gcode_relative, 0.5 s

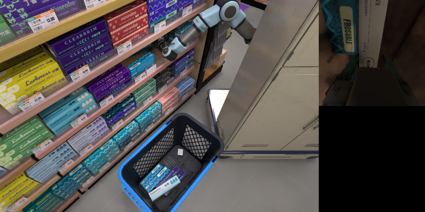R 850 -294 700, 44 -90 -5, 3 -4 100, 67. Camera 792 799 1402, 1 -59 -81, -100 0 -1

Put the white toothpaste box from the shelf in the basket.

G91 G1 X-0.6 Y0.1 Z-0.2 A0.0 B0.0 C0.0 S45.6
